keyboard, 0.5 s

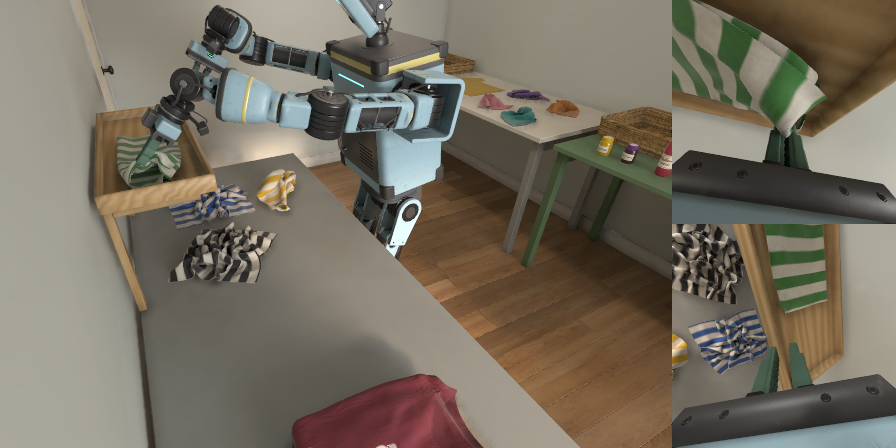R -435 335 1249, -51 82 -25, -73 -57 -37, 16. L -454 399 866, -62 75 -24, 41 4 -91, 3. Base. Camera 1611, 0 56 83, 100 0 0

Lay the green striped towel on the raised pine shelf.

L> r42 w17 x3
